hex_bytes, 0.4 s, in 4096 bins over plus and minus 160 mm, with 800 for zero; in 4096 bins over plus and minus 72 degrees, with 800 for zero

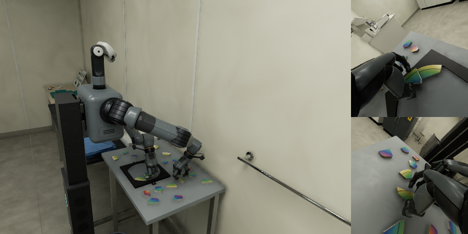R 65 837 1212, 0 100 0, -87 0 -49, 20, tips 18 21 108, 26 71 109, 6 44 75, -13 40 66. L -122 822 1209, 0 100 0, -39 0 92, 17, tips 17 -23 109, 26 -67 110, 6 -45 63, -14 -43 57. Base. Camera 854, 1 34 94, 100 -4 0

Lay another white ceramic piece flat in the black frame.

7F97FB85B800800800CB08008008008008008008008008008008008007DA7E281C8008007C3FC3800800800800800800800800800800800800800800800
